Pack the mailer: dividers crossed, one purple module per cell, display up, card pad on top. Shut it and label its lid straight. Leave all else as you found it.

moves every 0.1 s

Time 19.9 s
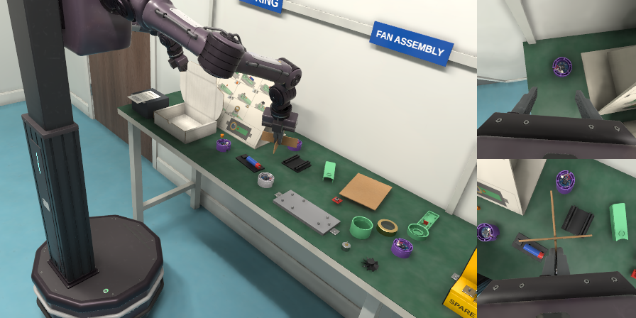C531 R548671572509596527596499471002e494575503 L457677712537590522551500414072e355610678

R474491508500482500500 L543515514501502498500e546498496
R474492511501482500500 L538513513501502498500e544494496
R473493513501483501500 L529509511501502498500
R472493515501483501500 L514505506
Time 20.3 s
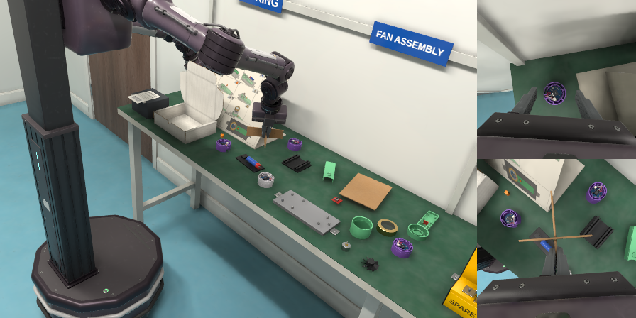C531 R536668577500596529600500501002e494572502 L475683718539589522548500412072e374608677

R472492515501483500500
R472492515501483500500
R472493515501483500500
R472493515502482501500
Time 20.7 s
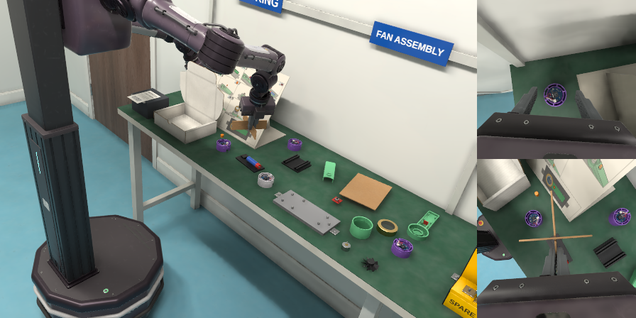C531 R525665583493595530597500524002e494572502 L475683718540589522548500412072e375608677

R472493515502482501500
R472494514501483501500
R473493514501483500500
R472493515501483500500e503513510
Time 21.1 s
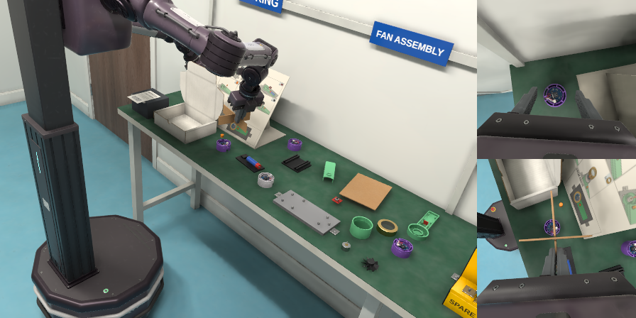C531 R513662589484594529587500549002e495575504 L475683718540589522548500412072e375608676

R473493514501483501500e503515512
R476494512501485501500
R481495510501488500500
R489497505500494500500
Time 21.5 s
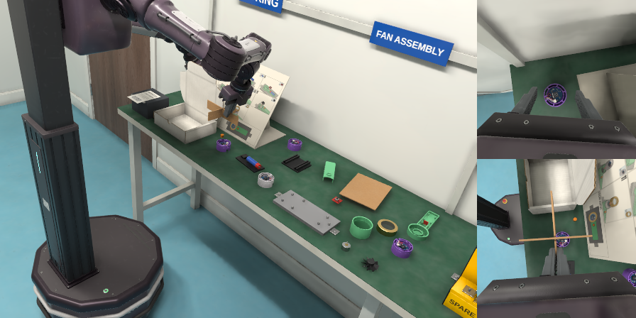C531 R502660594477594525573500569002e496579508 L475683718540589522548500412072e375608676

hold
R499499499500500500500
hold
L499503500
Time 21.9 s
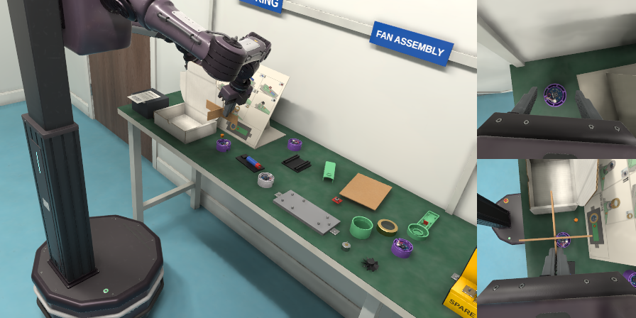C531 R502660594476594525572500569002e496579508 L475684718540589522548500412072e375608676

L498515500
L497526500
L497528499
L498522500
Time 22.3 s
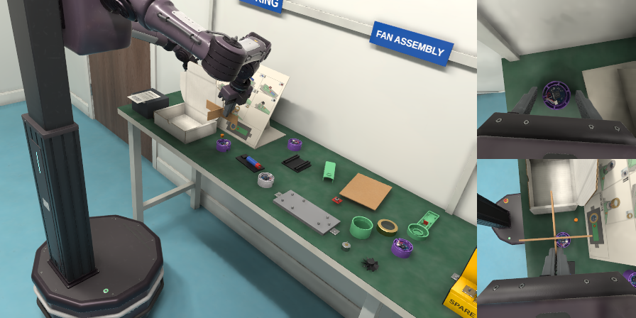C531 R502660594476594525572500569002e496579508 L474693718539589522548500412072e378608675

R498499500 L498511499
L498502500
L498499500
hold
hold
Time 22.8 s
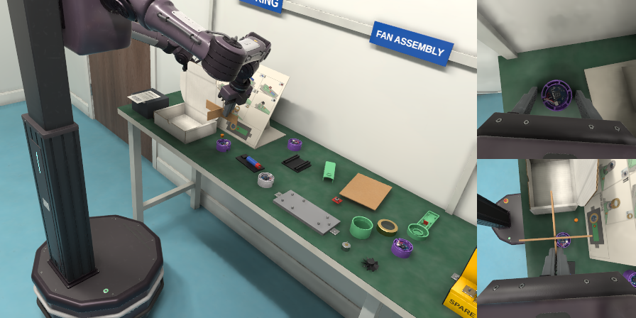C531 R502660594476594525572500569002e496579508 L474696718540589522548500412072e379608674

L499499500500500500460
L499499500500500500460
L498499499500500499460
L498499499
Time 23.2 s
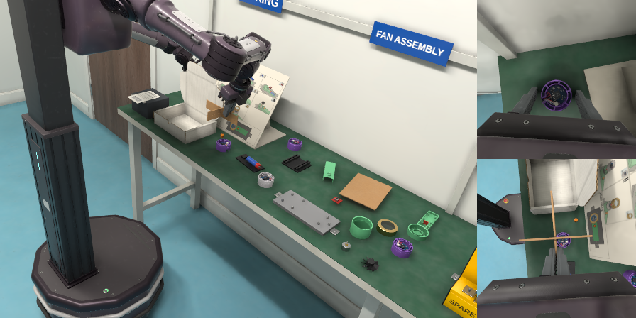C531 R502660594476594525572500569002e496579508 L474697718540589522548500412070e379609674

hold
L498499500500500500460
L499499500500500500490
L499499500500500500490
L498498500500500500490
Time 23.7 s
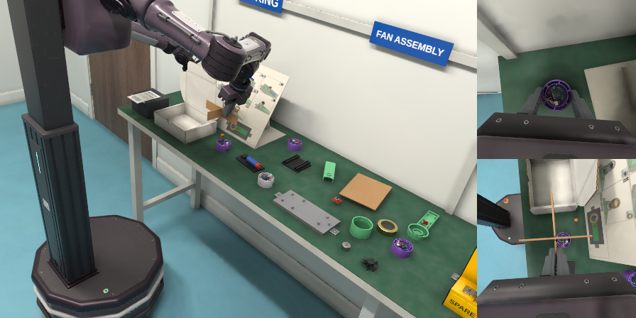C531 R502660594476594525572500569002e496579508 L474696718540589522548500412053e379609674

L498491499
L497480499
L487473496500498500500
L473472492500497500500
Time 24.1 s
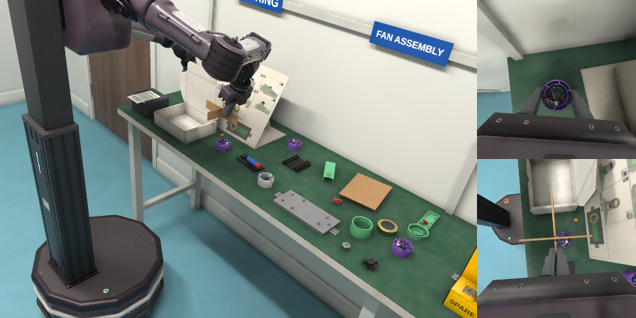C531 R502660594476594525572500569002e496579508 L471688717539589523550500413053e373609676

L462477488500496500500e456509503
L456483487499495500500e455508499
L454488486499495500500
L454489486500495500500
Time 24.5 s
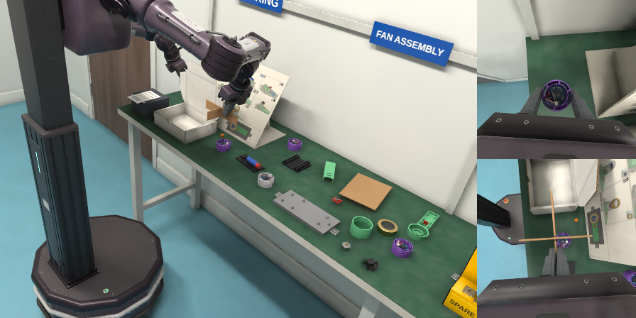C531 R502660594476594525572500569002e496579508 L452680710538589526556500417053e351612676

L453489485500495500500
L454488486500494500500
L454488486499494500500
L454489485499495500500e460486496
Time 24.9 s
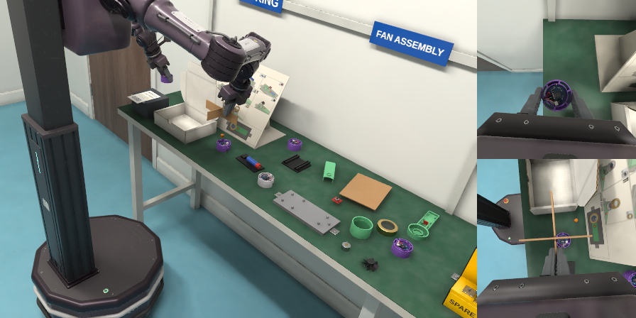C531 R502660594476594525572500569002e496579508 L432675704536589528563500422053e331607674

L454489486500495500500
L454488486500495500500
L459489487500496501500
L465491489500496501500
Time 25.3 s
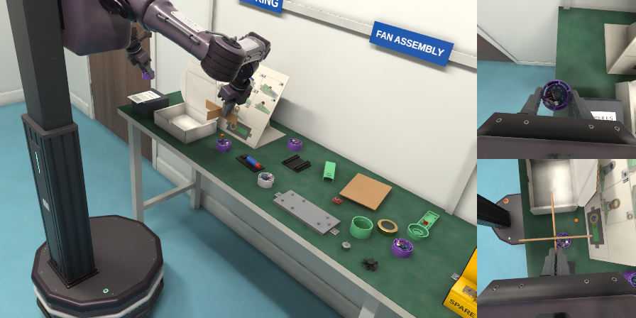C531 R502660594476594525572500569002e496580509 L413670697533589531568500427053e314596673

L478494493500497500500
L491498497
hold
hold
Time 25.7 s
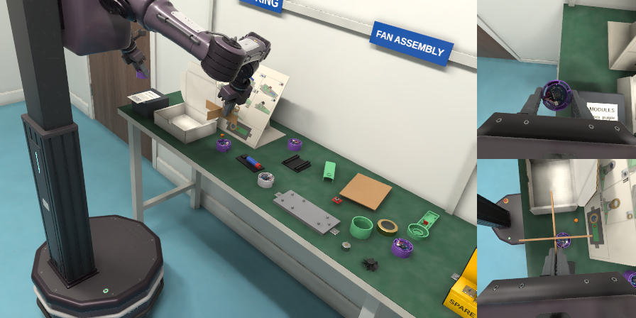C531 R502660594476594525572500569002e496580509 L409669696533589532569500428053e310590674

hold
hold
R499496499e500498501 L499496500e501500498
R499489499e500491502 L499489500e501493498
R499482499e501483502 L499482499e501485499
